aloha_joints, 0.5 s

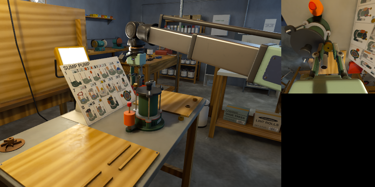R joints 15 99 167 167 0 -99 -102, 808 -199 184, 0 0 -100, 100 -5 0, 26. Torso joints 666. Base. Camera 372 487 406, 49 -81 -32, -86 -52 2
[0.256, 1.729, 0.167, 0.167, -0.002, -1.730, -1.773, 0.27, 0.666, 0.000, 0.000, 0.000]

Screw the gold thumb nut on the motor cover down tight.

[0.255, 1.729, 0.166, 0.166, -0.005, -1.724, -0.527, 0.00, 0.666, 0.000, 0.000, 0.000]
